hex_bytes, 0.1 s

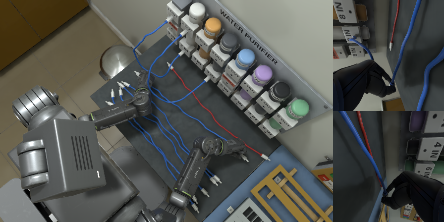R 306 1234 145, 54 67 -51, 75 -11 65, 3, tips 13 28 104, 13 51 105, 5 37 53, -8 34 48, -18 34 43. L -110 1239 485, -50 67 55, -68 9 -73, 3, tips 12 -27 105, 13 -50 106, 6 -37 55, -9 -36 49, -18 -34 44. Base. Camera 1286, 0 97 26, 100 0 0

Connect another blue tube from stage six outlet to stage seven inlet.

7A57A57A674882382CFFF8008008008008008008008008008008008008008008007C68FF7A08BB80C7D2FEC8008008007FF80D8008007F27F6800800800800800800800800800
